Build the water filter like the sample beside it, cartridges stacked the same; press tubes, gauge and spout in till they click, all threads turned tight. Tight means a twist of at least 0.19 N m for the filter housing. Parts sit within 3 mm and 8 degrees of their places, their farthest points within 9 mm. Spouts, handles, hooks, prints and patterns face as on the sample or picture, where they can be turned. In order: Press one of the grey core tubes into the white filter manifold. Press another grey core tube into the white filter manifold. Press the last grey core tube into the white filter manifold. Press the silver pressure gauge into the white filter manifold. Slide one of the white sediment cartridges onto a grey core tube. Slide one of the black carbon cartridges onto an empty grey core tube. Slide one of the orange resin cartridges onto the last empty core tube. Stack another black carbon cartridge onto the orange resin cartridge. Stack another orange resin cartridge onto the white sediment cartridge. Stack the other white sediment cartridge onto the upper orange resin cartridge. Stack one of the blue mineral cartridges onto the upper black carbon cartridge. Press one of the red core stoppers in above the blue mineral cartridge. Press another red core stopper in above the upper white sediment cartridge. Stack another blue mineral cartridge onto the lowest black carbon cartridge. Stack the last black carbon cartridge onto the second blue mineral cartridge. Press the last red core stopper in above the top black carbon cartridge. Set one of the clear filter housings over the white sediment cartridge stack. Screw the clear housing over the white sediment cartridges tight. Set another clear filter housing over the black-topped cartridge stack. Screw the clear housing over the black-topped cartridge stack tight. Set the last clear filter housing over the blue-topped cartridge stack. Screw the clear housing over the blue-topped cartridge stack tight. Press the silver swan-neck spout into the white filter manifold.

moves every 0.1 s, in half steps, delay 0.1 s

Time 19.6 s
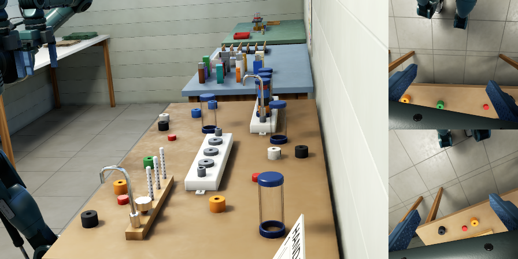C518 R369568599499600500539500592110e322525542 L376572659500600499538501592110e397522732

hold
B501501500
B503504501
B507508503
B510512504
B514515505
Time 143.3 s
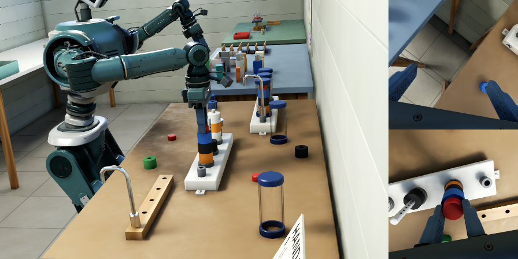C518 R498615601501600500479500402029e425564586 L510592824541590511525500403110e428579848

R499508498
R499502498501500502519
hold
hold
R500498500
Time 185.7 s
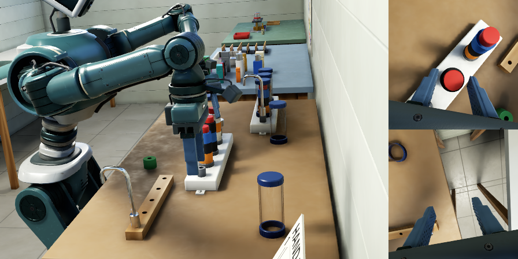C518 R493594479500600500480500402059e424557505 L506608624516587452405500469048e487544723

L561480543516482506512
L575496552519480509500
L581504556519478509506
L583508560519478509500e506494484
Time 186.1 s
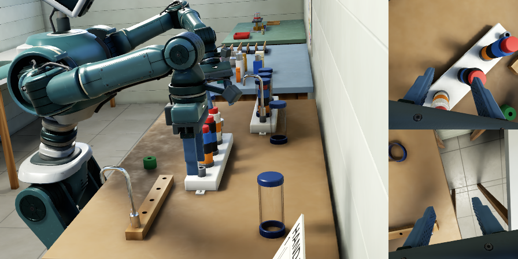C518 R493594479500600500480500402059e424557505 L519605633516592464409499458064e487543723

L583510560520478511506
L582508558520478511500
L580508557520478511506
L580508557518480512500
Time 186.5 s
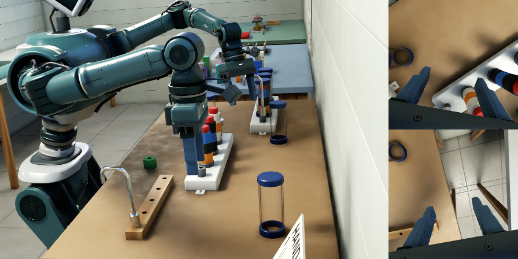C518 R493594479500600500480500402059e424556505 L537607645513597481418499443076e489543718

L580508559516480512506
L580506557516478512500
L578504553516478512503
L562504541513484510500
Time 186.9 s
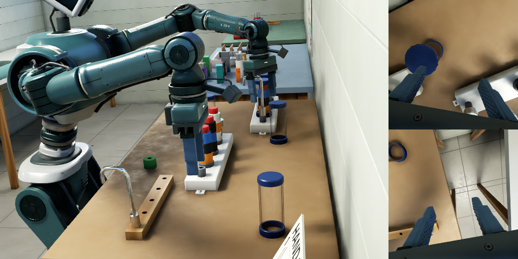C518 R493594479500600500480500402059e424556505 L554609657504600495428499431087e494548706

L543502529507488506500
L522500516503494503500
L507500506
hold
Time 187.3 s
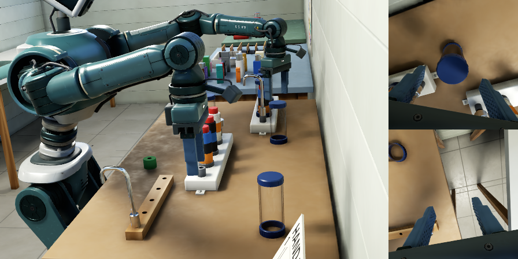C518 R493594479500600500480500402059e424556505 L562609663499600499433499426087e496551699

hold
L502520499502500499492
L504542498502500499484
L503552497
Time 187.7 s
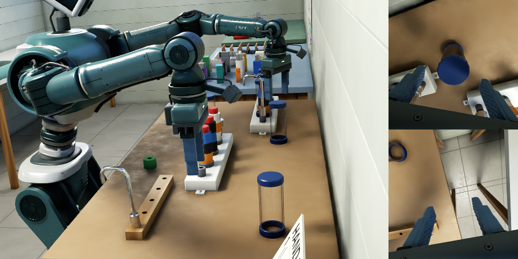C518 R493594479500600500480500402059e424556505 L562614663500600501433500426077e496553699

L502548499
L500540500
L500528500
L500514500
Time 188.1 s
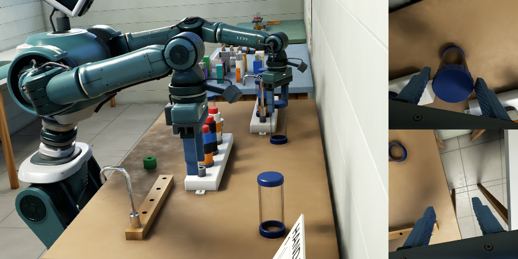C518 R493594479500600500480500402059e424556505 L562622662500600500433500426071e497557699

hold
hold
L500500500500500500479
hold
hold
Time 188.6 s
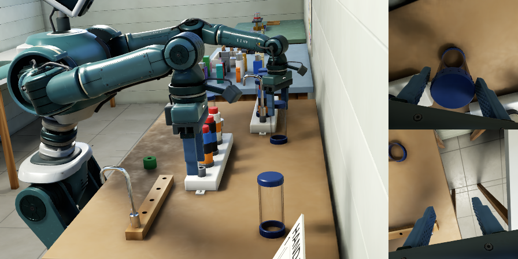C518 R493594479500600500480500402059e424556505 L562623662500600500433500426061e497557699

hold
hold
hold
L500500500500500500492
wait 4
L494470501
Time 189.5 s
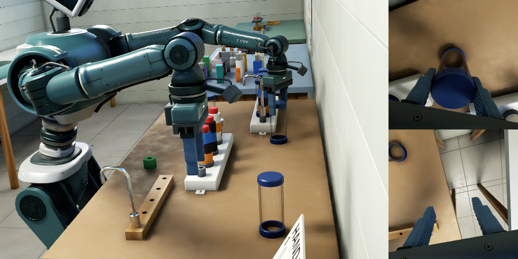C518 R493594479500600500480500402059e424556505 L562623662500600501433500426055e497557699

L484438498
L465416496
L445414494e477434543
L438408492498500501500
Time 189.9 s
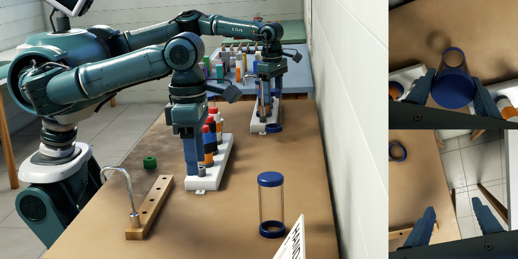C518 R493594479500600500480500402059e424556505 L554605661501600500433501426055e494546706

L435410491
L432412490
L425418489
L415432489
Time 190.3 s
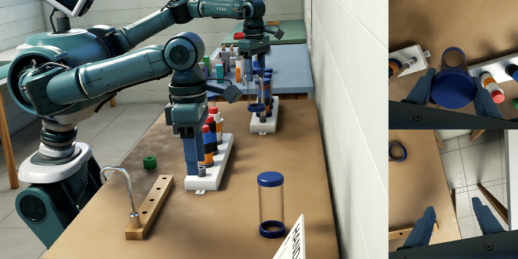C518 R493594479500600500480500402059e424556505 L538587660501600500433500426055e488535714

L405448487
L398466486
L396482487e469476533
L415494489
